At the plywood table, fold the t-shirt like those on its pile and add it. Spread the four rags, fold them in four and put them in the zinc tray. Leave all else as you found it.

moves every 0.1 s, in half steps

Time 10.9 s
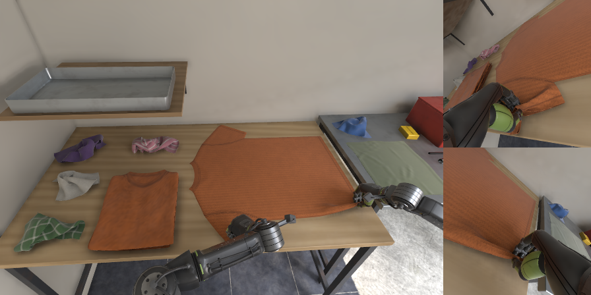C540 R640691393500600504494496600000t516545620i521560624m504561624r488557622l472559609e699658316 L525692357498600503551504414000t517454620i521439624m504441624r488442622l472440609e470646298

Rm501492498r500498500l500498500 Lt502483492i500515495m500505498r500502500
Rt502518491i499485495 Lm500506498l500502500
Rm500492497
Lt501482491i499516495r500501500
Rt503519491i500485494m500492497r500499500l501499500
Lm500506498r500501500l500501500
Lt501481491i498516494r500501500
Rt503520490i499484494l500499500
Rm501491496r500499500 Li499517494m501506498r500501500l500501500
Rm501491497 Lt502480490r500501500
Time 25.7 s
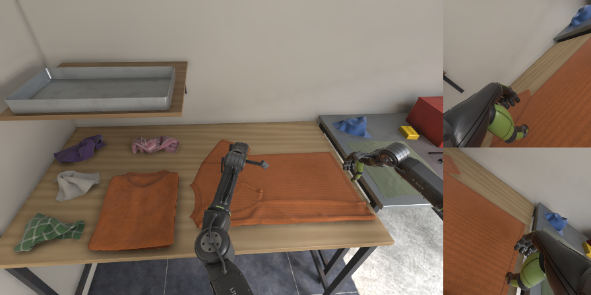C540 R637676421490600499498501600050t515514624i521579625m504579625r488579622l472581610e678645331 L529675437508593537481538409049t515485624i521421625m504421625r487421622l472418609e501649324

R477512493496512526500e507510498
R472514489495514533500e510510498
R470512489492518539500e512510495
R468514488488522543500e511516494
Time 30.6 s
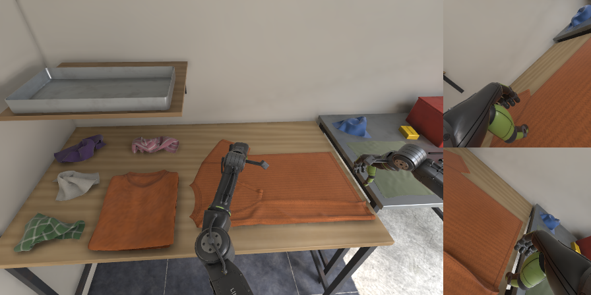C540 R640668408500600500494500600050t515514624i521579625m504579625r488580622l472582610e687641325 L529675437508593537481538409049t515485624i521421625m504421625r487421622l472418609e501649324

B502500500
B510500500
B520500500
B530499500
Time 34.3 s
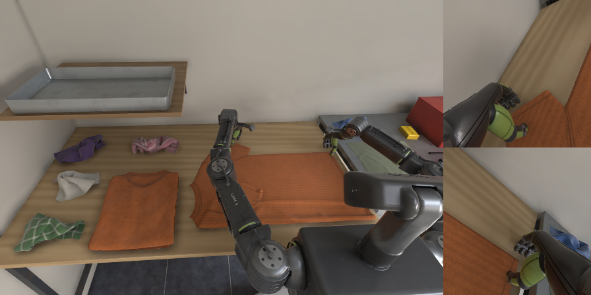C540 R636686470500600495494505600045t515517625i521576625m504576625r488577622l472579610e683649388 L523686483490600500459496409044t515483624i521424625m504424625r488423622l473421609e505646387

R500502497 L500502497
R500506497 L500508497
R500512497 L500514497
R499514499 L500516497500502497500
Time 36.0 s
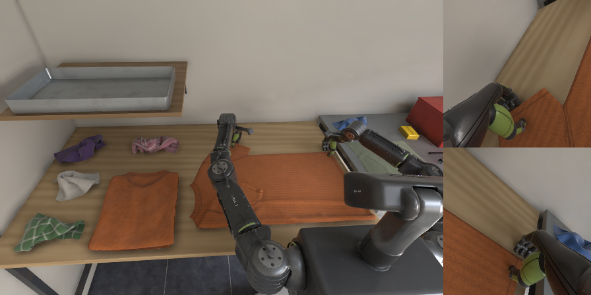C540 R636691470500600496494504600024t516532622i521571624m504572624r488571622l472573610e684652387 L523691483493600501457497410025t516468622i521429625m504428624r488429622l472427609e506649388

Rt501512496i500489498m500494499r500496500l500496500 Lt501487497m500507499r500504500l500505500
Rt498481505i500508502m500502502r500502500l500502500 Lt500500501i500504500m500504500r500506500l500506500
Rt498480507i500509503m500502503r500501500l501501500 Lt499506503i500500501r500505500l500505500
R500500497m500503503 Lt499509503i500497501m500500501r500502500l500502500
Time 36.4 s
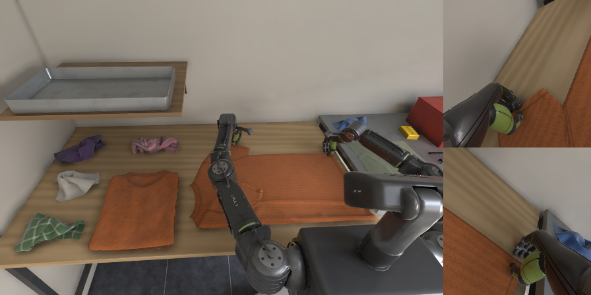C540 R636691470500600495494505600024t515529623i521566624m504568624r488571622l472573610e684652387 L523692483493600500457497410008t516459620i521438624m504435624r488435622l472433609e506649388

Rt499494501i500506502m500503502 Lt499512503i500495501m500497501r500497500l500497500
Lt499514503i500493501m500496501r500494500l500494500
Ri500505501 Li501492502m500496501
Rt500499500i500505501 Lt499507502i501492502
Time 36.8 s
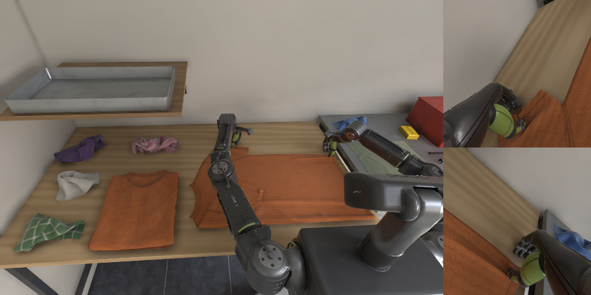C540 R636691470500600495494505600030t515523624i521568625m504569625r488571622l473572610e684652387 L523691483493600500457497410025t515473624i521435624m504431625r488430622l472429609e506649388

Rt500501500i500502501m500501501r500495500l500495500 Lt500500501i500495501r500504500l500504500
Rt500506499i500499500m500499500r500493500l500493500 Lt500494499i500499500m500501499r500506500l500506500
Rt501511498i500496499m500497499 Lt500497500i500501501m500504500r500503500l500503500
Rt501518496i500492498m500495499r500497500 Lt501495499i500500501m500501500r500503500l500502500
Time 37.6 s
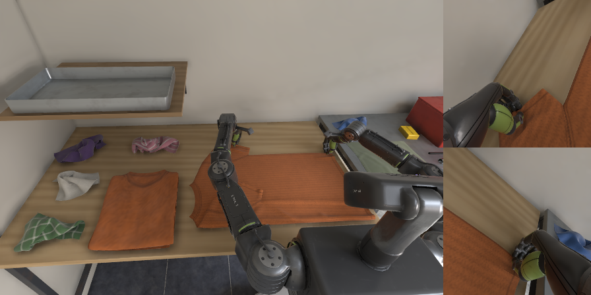C540 R636691470500600495494505600003t516542620i521558623m504562623r488563622l473565610e683652387 L523692483493600500457497410006t517458621i521440624m504435624r488437622l472435609e506649388

Rt499493503i500505502m500502502r500497500l500497500 Lt499506502i500497501m500499500r500501500l500502500
Rt500505499i500500501m500499500l500496500 Lt500498500i500501500m500501500r500503500
Rt501509498i500498500 Lt501491497i500503499l500503500
Rt500495501i500503501m500500501r500503500l500503500 Lt500494499m500502500
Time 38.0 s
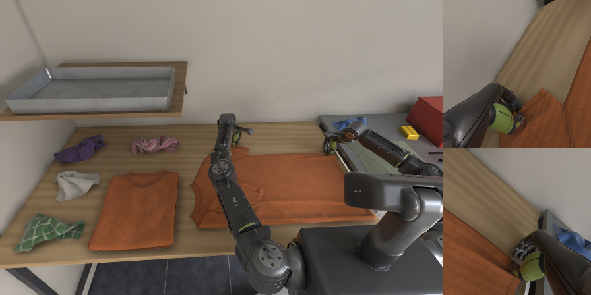C540 R636691470500600495494505600008t516538622i521560624m504563624r488560622l473562609e683652387 L523692483493600500457497410007t516459622i521440624m504436624r488440622l472437609e506649388

Lt500499500i500501500
Rt499496502i500503501m500501501r500498500l500498500 Lt500496499i500503500m500502500r500501500l500501500
Rt500505499i500499500m499500500 Lt500495498m500502499
Rt501512497i500496499m500498499r500496500 Lt500496499m500502500r500502500l500502500
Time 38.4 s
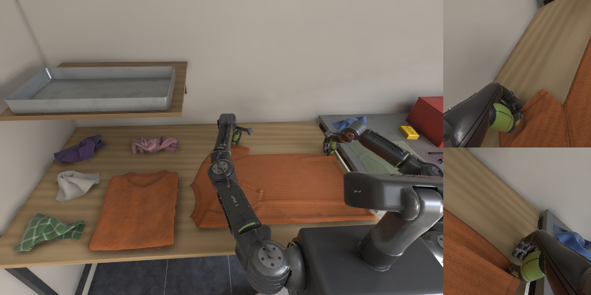C540 R636691470500600495494505600013t515534624i521561625m504563625r488560622l472562609e684652387 L523692483493600500457497410001t516456621i521442624m504438624r488441622l472439609e506649388

Rt501513496i500494499m500497499r500498500l500498500 Lt500499500
Rt501511496i500494498m500497499 Lt501494498i500505499m500502500
Rt501511496i500493498m500496499r500499500l500498500 Lt501492497i500506498m500503499r500501500l500501500
Rt501506498i500496499m500498500r500498500 Lt501493497r500501500l500501500
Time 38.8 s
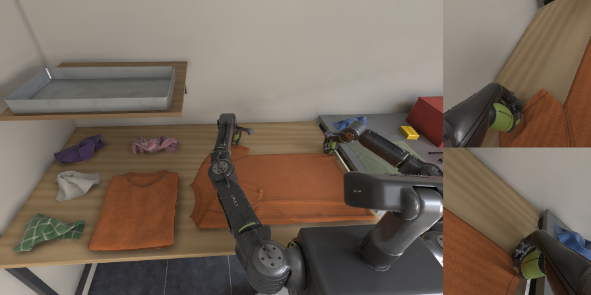C540 R636691470500600495494505600000t516546620i521556623m504559624r488558622l472560609e684652387 L523691483493600500457497410000t516456621i521442624m504441624r488442622l472440609e506649388

Lt501494498i500505499r500501500l500502500
Rt501510495i499492497m500497499r500498500l500498500 Lt501488495i499509497m500502499r500501500
Lt502486494i499510496m500503499
Rt502515493i499489496m500496499 Lt503482491i499513495m500504499r500501500
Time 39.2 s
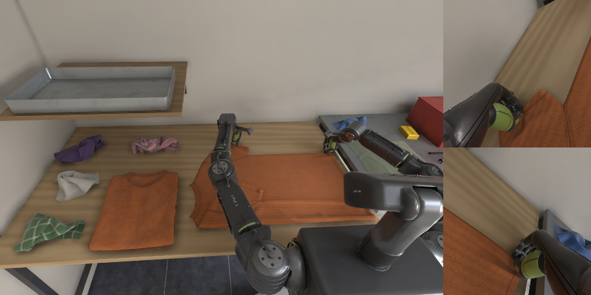C540 R636691470500600495494505600000t515548619i520556624m504556623r488556622l472557609e684652387 L523691483493600500457497410000t515453620i521442624m504443623r488444622l472442609e506649388

Rt503516492i500488495m500497499 Lt503482491m500504499
Ri500487495r500499500 Li499514495m500504499r500501500l500501500
Rt503516492m501497499r500498500l500499500 Lt504483491m500505498r500501500
Ri499486495 Lt505483491i500515494r500502500l500501500
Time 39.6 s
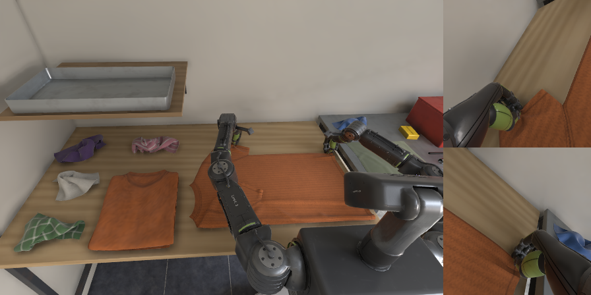C540 R636691470500600495494505600000t515551619i521556624m504555623r488554622l472557609e684652387 L523691483493600500457497410000t513451620i520443624m504443624r488445622l472443609e506649388

Rm500496499l500499500 Ll500501500
Rl500499500
Rt500492505i499498501m500499502r500495500l500495500 Li498513495
Rm500499502l500494500
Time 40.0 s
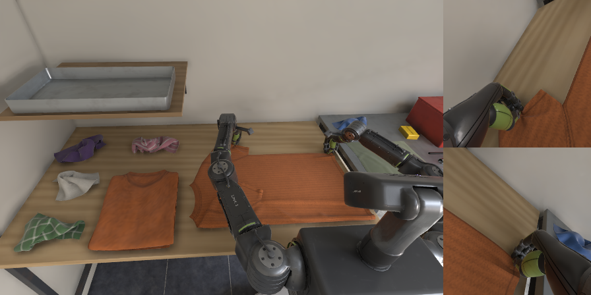C540 R636691470500600495494505600000t515546622i521555625m504554625r487551622l472553610e684652387 L523692483493600500457497410000t513450619i522446624m504443624r488446622l472444609e506649388

Rt500496503i500497500m500497501r500494500l501494500 Lm501506498l500501500
Rt501502501i500495500m500495500 Lt505484492
Ri500494500m500495500
Rt500504500i500494499m500495500 Lr500501500
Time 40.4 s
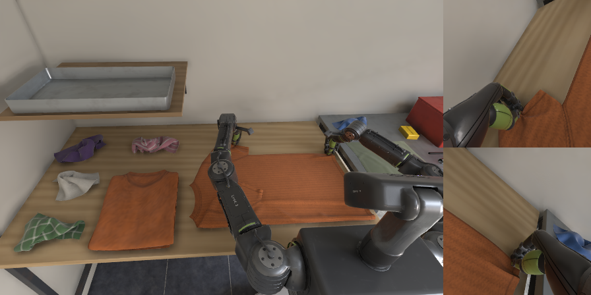C540 R636691470500600495494505600000t515544625i521553626m504551626r487547622l473549610e684652387 L523692483493600500457497410000t513449619i522446624m504442625r488446622l472445609e506649388

Rt501508497i499493497m500497498 Lt505484492i498513495m500507497l500501500
Rt503520492i498487495m501494497
Rt505533485i498480491m501489495 Lt505483491m500508497r500501500
Rt505534484i498480491m501489495 Li500513494
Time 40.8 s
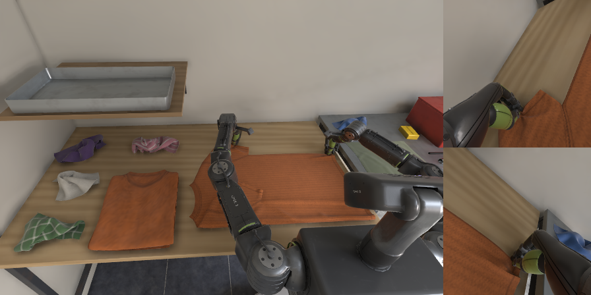C540 R636691470500600495494505600000t512546624i520550626m503548626r487547622l473549610e683652387 L523691483493600500457497410000t512449620i520446625m504442625r488447622l472446609e506649388

Ll500501500
Li499514494r500501500
Rt506532484
Li499508496
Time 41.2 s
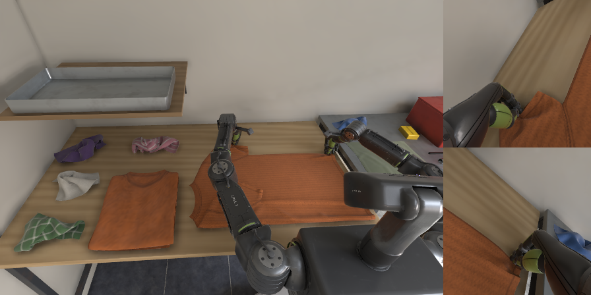C540 R635691470500600495494505600000t513549624i522549625m502548625r487547622l473549610e683652387 L523692483492600500457497410000t513446618i520452622m503443625r488448622l472446609e506649388

Rt506530485 L500498497
R501498496503500500500e504494498 L500492494501498499500m501508497
R501494493 L500486492
R501486490507500501500 L499476489504496498500
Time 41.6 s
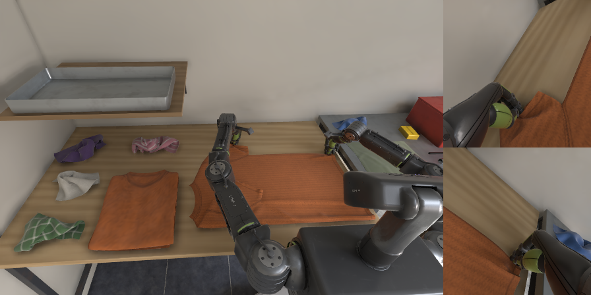C540 R636690469500600496494504600000t513549624i522549625m502548625r487547622l473549610e684651387 L523690482493600500458497409000t512446618i521453622m503442625r488449622l472447609e504649387

R501480487510500501500 L498470487505494497500
R501478487510500501500 L499468486507496495500
R499478489507500501500 L499470489505496494500
R500484492507500501500 L498476490504496496500t503514506i500492503m501502500r500502500l500501500
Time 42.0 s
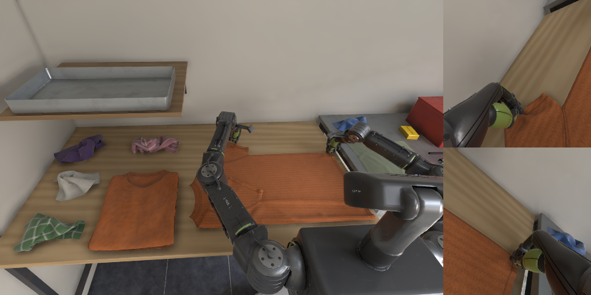C540 R636686468500600503494497600000t513549624i522549625m502548625r487547622l473549610e688650384 L522684480496600504461502408000t512446618i521452622m503442625r488449622l472447609e497648384

R501488493e505502497 L500484492t503510506i500496503m501505500r500505500l500505500e488490495
R501494496503500500500e503496500 Lt503509506i500497503m501506500
Re497496500 Lt503509504i500499502m500507499r500498500l501499500
Rt502494501i499501500m502503500r500504500l500504500 Lt504500500i500501499m501506497
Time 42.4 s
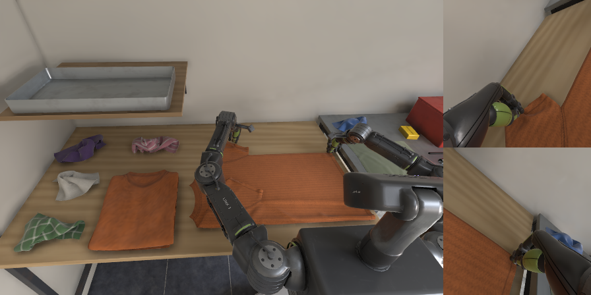C540 R636685467500600505494495600000t513549624i522550625m502548625r487547622l473549609e689650383 L523683480496600505462503408000t512449621i521451625m503444627r488451622l473449609e495647383

Rt502494500 Lt503504501i500499500m500504497r500497500
Rt501494500i499500500m501502500 Lt503504501i501497501m500504498
Rt500497499i500498499 Lt502505501
Rt500500499i500497499 L500498497
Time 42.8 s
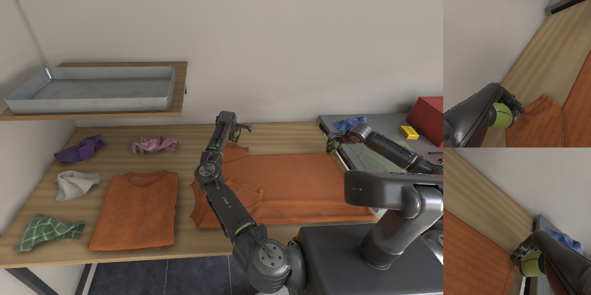C540 R636686467500600505494495600000t514544623i522551626m504550625r487551622l473553609e689650383 L523683480496600505462503408000t512449620i522451624m503444627r488449622l473447610e495646383

R500498497t500502499 Lt502505501
Lt501505502i501497502
Rt500499500i500499500m500502500r500502500l499502500 Lt501507502i502495502m501502499r500498500l499498500
R500498497t500496500i500502500m499504500r500503500l500503500 L497500497499502499500t501511502i502493502m500500499r500496500l499496500
R500498494499500499500t500485501i501508500m499513501r500509500l500511500 Lt501521502i502485502m500489501r500487500l499488500
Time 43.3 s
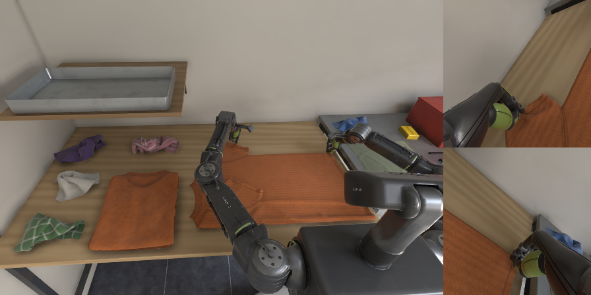C540 R636686467500600505494495600000t513543623i522552626m503552625r487552622l472554609e689650383 L522684480497600504461503408000t512452620i523451625m503445626r488447622l472445610e495647383

R500498494497500500500t500492501i501506500m499505501r500504500l500505500 L500502497500502497500t500514502i502489502m500498499r500496500l500496500
R497498495t501485501i500515500m501512500r500511500l498512500 L500502497500502497500t501517501i502483501m501489499r500492499l499489500
R500498494t501497501i499506500m501502500r500505500l500503500 L497502497499502499500t501504501i500490500m501499499r500497500l501497500
R500498494499500499500t501487500i499514499m501512499r500512500l501511500 L497502497499504499500t501513501i499486499m501488500r500485500l501489500
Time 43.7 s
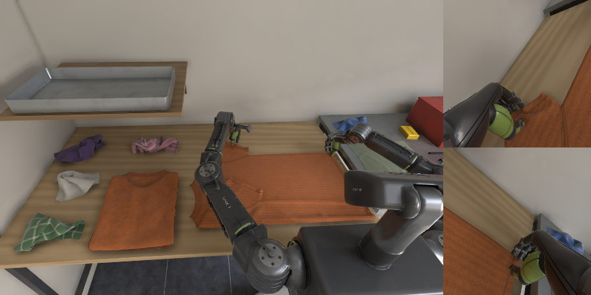C540 R636686466500600504494496600020t514529624i523564626m503564626r487563622l471566610e689650383 L522684479498600504460503408022t513472623i524436628m504436626r488438621l472434610e496647383

R500498494t500499500i499502500m500502500r500504500l501503500 L498502496t501502501i498497499m500497500r500495500l501497499
R498498496t501488500i499512499m501513499r500512500l501511500 L498502496499502499500t501512501i498488499m500487500r500487500l501488500
R500498494499500501500t501498500i499502500m501503500r500504500l500503499 L497500497497502497500t501501501i499498499m500498500r500498500l500496500
R500498494t501487500i499513499m501513500r500511500l500514499 L499500499t501512500i499488499m500488499r500488500l500486500
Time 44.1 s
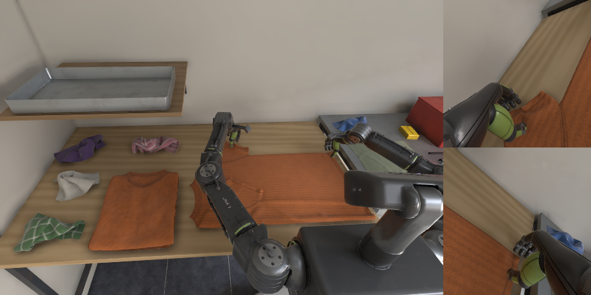C540 R636686465500600503494497600038t515520624i521573626m504574625r487573622l473574610e689650383 L521685479500600502458502409041t514481624i522425626m504426626r487425622l473424610e496648383

R498498496499500499500t500490500m500510500r500511500 L500500497500502497500t501510500i499490499m500490499r500490500l500491500
R498498496
L497500497l500497499
hold
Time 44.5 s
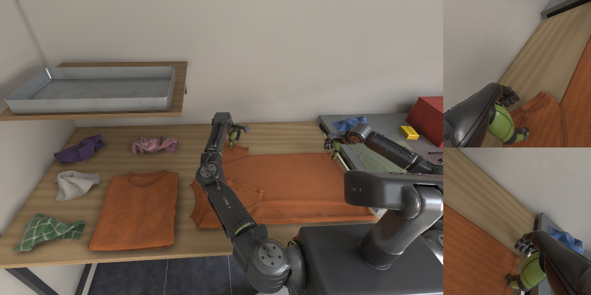C540 R635686465500600502494498600057t515511624i521583625m504583625r487584622l472585609e689650383 L521686479501600502457502410060t515490624i521416625m504416625r487416622l473415610e496648384

hold
hold
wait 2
R501502499 L500500497
R500506500 L498506496
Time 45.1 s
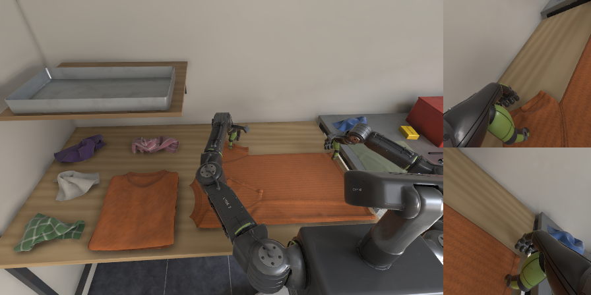C540 R636687465500600502494498600058t515510624i521583625m504583625r487584622l472585609e689650383 L521686479501600502457502410060t515491624i521415625m504416625r487416622l473413609e496648384

R500510500 L497512495
R499512501501500501500 L497516495
R500514500 L498518496
R501514501 L497518495
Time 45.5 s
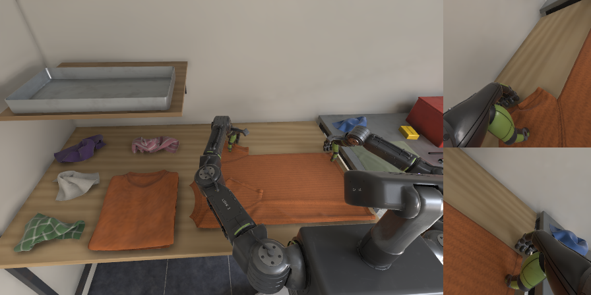C540 R636690466500600502494498600058t515510624i521583625m504583625r487584622l472585609e689651383 L521690479501600502457502410060t515491624i521415625m504416625r487416622l473413609e495650383

R500510500 L497512495
R500506500 L498508496
R501506499
hold
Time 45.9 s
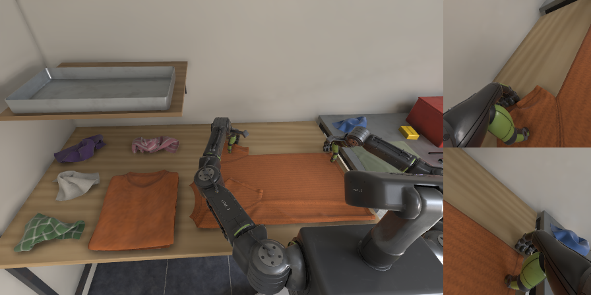C540 R636690466500600502494498600058t515510624i521583625m504583625r487584622l472585609e689652383 L521691478501600502457502410060t515490624i521415625m504416625r487416622l473413609e495651383

hold
R499506499t500502500i500499500r500495500l500496500 Lt501498500r500504500l500504500
Rt500507500i500497500m500499500r500494500l500494500 Lt501493500i500503500m500501500r500505500l500506500
R501504499t500501500i500499500m500499500r500498500l500498500 Lt501489500i500505500m500502500l500504500
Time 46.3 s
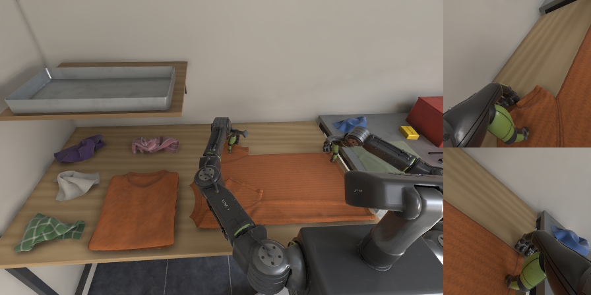C540 R636691466500600502494498600057t515511624i521581625m504583625r487579622l472581609e689652384 L521691478501600502457502410057t515488624i521417625m504416625r487420622l473418609e495651383

R501504499t501506500i500498500r500497500l500498500 Lr500502500
R500504500t500502500i501500500m500498500r500502500l500503500 Li500503500m500503500r500503500l500502500
Rt500501500m500499500r500499500l500499500 Li500502500m500503500r500504500l500503500
Rt500506500i500497500m500498500r500497500l500497500 Lt500497500l500504500
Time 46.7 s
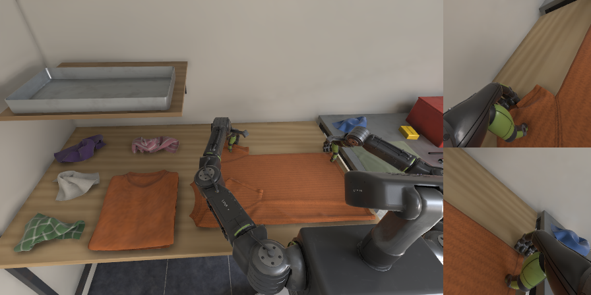C540 R636690466500600502494498600056t515511624i521581625m504582625r487579622l472581609e689652384 L520691478501600502457502410047t515482624i521421625m504420625r487423622l473421609e495651383

Rt500504500i500498500m500497500r500500499l500499500 Lt500498500m500502500r500503500
Rt501507500i500497500m500498500r500497500l500497500 Ll500502500
Rt500505500m500497500r500500499l500500501 Li500501500
Rt501507500i500497500r500496500l500496500 Lm500501500r500501500l500501500
Rt500503500i500499500r500501500l500501500
Rt500507500i500497500m500499500r500496500l500496500 Ll500501500
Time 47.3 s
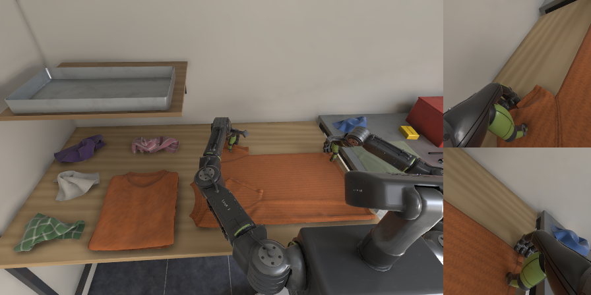C540 R636690466500600502494498600048t515514624i521576625m504578625r487576621l472577609e689652384 L521691478501600502457502410046t515483624i521422625m504421625r488426622l473424609e495651383

Rt501513498i500494499m500497499 Lt500497500i500501500m500501500r500501500
Rt501520497i499491499m500495499r500496500l500496500 Lt501492499i500503500m500502500
Rt501519497i499491499m500494499r500496500l500497500 Lt501488498i500505499m500503499
Rt500509499i500495500m500495500r500496500l500496500 Lm500503500r500501500l500501500
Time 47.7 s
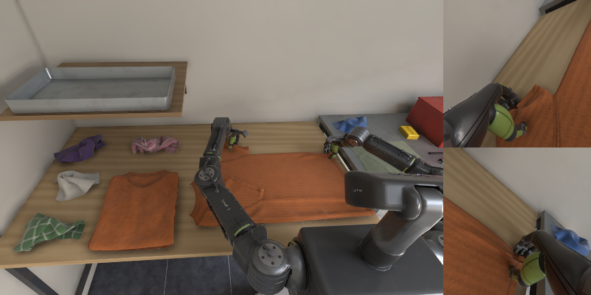C540 R636691466500600502494498600024t516531622i521568624m504573624r487571621l472573609e689652384 L521691478501600502457502410038t515477623i521425625m504423625r488427622l473424609e495651383

Rt500501500m500496500r500494500l500494500 Lt500494500i500503500r500502500l500502500
Rt500497501m500497500r500495500l500494500 Lt500500501r500503500l500503500
Rt500496501r500495500 Lm500502500r500503500l500503500
Rt499495501 Ll500503500
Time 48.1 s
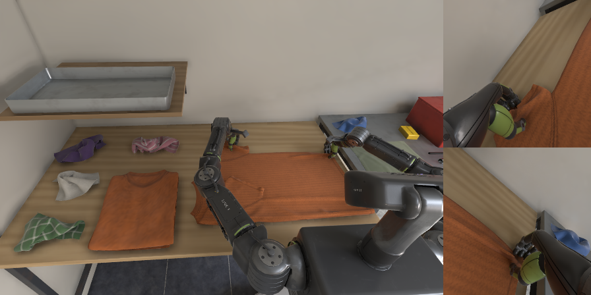C540 R636691466500600502494498600020t516532622i521566624m504569624r487565621l472567610e689652383 L521691478501600502457502410032t515473623i521428625m504426625r488430622l473427609e495651383

Rt499494502i500502501m500500501r500501500l500501500 Lt500503500i500499500r500500499l500501500
Rt499492502i500505501m500503501r500507500l500506500 Lt500505501r500497500l500497500
Rt499490502i500506501m500504501r500509500l501508500 Lt500506501r500496500l500495500
Rt500490501i500505500r500507500l501507500 Lt500507501i500499500r500496500
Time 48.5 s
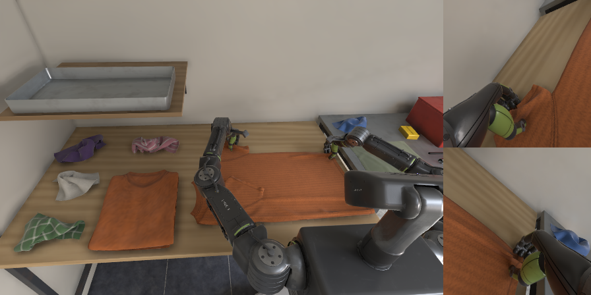C540 R636691466500600503494497600028t515528623i521570625m504571625r487570621l472572610e689652383 L521691478501600502457502410033t515475624i521427625m504427625r488428622l473426609e495651383

Rt500491501m500502500 Lt500507501r500498500
Rt500492501 Lt500507501
Rt500493501 Lt500507501
Rt500497501m500499500r500496500l500496500 Lt500503500m500499500r500503500l500503500
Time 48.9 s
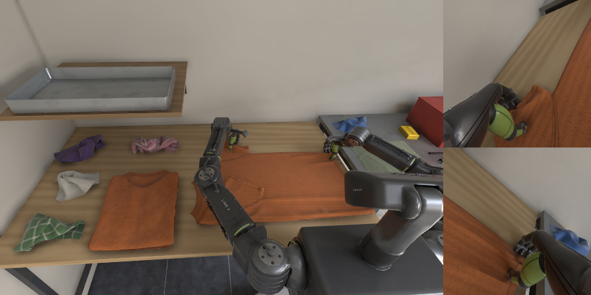C540 R636690466500600502494498600036t515522624i521573625m504573626r487573621l473575610e689652383 L521691478501600502457502410038t515479624i521426625m504427625r488426622l473424609e495651383

Rt500504500i500498500m500498500r500494500l500494500 Lt500495500i500502500m500501500r500505500l500505500
Rt501510498i500495499m500497499 Lt501489498i500505499m500502499
Rt501514497i500494499m500496499 Lt501483496i500508498m500504499
Rt501513497i500494499m500496499r500498500l500498500 Lt502482495i500509498m500505499r500502500l500502500
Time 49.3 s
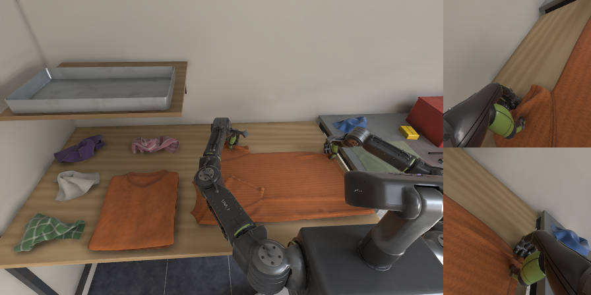C540 R636691466500600502494498600021t516532622i521567624m504569625r487567621l473569610e689652383 L521692478501600502457502410021t516467622i521433624m504429624r488431621l473429609e495651383

Rt501510498i500495499m500496499 Lt501487497i500507499m500505500r500502500l500503500
Rt500505499r500497500l500497500 Lt500494499r500503500l500503500
Rt500500501i500499500m500498500 Lt499501501r500504500l500504500
Rt499496502r500497500l500497500 Lt499504502i500499501m500502500r500504500l500504500
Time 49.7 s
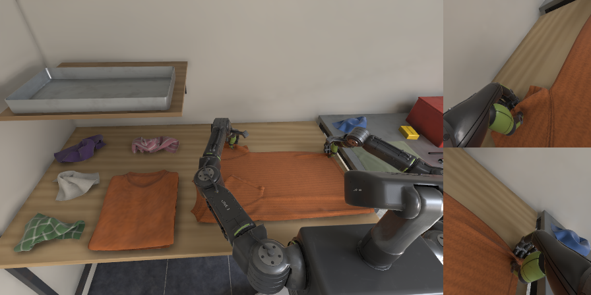C540 R636691466500600502494498600012t516538621i521564624m504566624r487564621l473566610e689652383 L521692478501600502457502410010t516460620i521438623m504433624r488435621l472433609e495652382

Rt499495502i500501501m500500501 Lt499506502r500503500
Rm500499501r500498500l500498500 Lt499506502i500498501m500500501
Rt499495502r500498500l500498500 Lt499508502i500498501r500499500l500498500
Rt499500500i500498500m500498500 Li500498501m500499501r500501500l500501500
Rt500502500i500497500m500498499l500498500 Lt500500501i500501500
Rt500501500r500499500 Lt500497500i500503499m500501499
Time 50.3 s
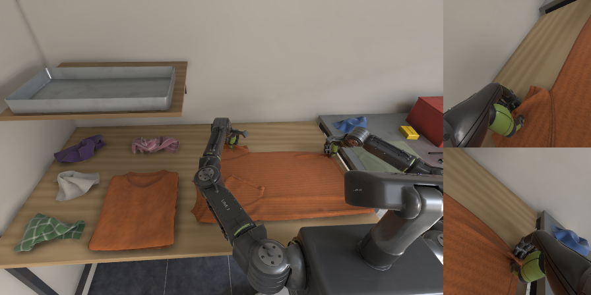C540 R636691466500600502494498600013t516536622i521563625m504564625r487561621l473563610e689652383 L521692478501600502457502410016t515465622i521435625m504433625r488437621l472435609e495651383

Rt500499500i500499500m500499500
Rt500503499i500498499m500498500r500498500l500499500 Lt501492498i500504499m500503499r500501500l500501500
Rt500505499i500497499m500497500 Lt501489497i500505499m500503500
Rt501512496i500494498m500496498 Lt502483493i499509497m500505498r500501500
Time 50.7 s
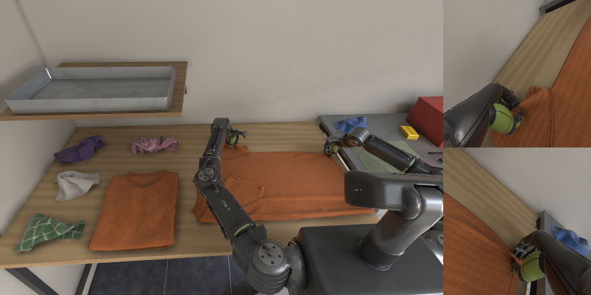C540 R636691466500600502494498600009t516538622i521561624m504562625r487559621l472562610e689652383 L520692478501600502457502410006t516458621i521440624m504436624r488438621l472436609e495652382

Rt501516494i499491498m500495498 Lt502484493i499509497m500506498r500502500l500501500
Rt502518492i499490497m500494498r500499500l500499500 Lt502483492i499511496m500506498l500502500
Rt502518492i499489497 Lt503483492
Rt502519491i500488496m500494498r500498500l500498500 Lt503482491i500512496m500505498r500501500l500502500
Rm500493498l500498500 Lm500506498r500501500
Rt503520491i500487496r500498500l500498500 Lt503482491i500513496r500502500
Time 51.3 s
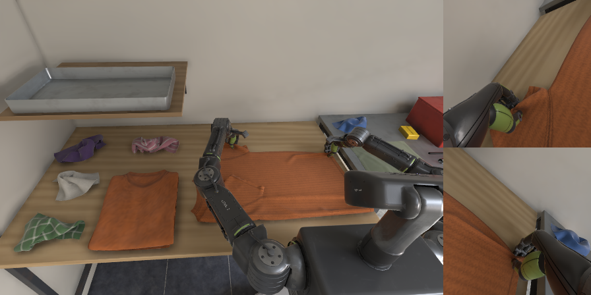C540 R636691466500600503494497600001t516543621i521559624m504559624r487557621l472559610e689652383 L521692478501600502457502410002t516456621i521440624m504439624r488441621l472439609e495652382

Ri499487495m501492497r500498500l500498500 Ll500501500
Rt502521490i499486495r500498500 Lt503481491m501506498
Rm500492497l500498500 Li499514495r500501500l500501500
Rm500492497r500499500 Ll500501500
Lt503480490m500506498r500501500
Rt502522489i499485494r500499500
Ll500501500
Rm500492497 Lm500507498
R501498499 L500494497503500500500i500515495
